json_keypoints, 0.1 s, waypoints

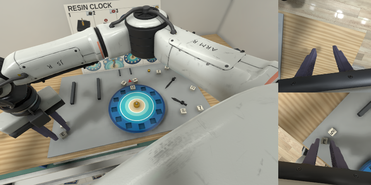R 418 94 47, 0 -1 -100, 29 -96 1, 32. L 505 316 127, 1 0 -100, -5 100 0, 50. Base. Head -32 52. Camera 134 -39 477, 52 -33 -79, -53 -85 0
{"right": {"points": [417.5, 94.4, 166.5, 410.1, 118.4, 46.3, 425.1, 68.7, 46.7]}, "left": {"points": [504.4, 316.1, 247.0, 503.1, 351.2, 127.0, 507.0, 281.1, 127.0]}, "base": [0.0, 0.0, 0.000], "head": [-0.557, 0.908]}

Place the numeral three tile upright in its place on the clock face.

{"right": {"points": [417.1, 95.4, 166.0, 410.1, 120.2, 46.0, 424.8, 70.5, 46.1]}, "left": {"points": [503.8, 315.2, 246.4, 502.5, 350.3, 126.4, 506.3, 280.2, 126.5]}, "base": [0.2, -0.1, 0.000], "head": [-0.551, 0.907]}
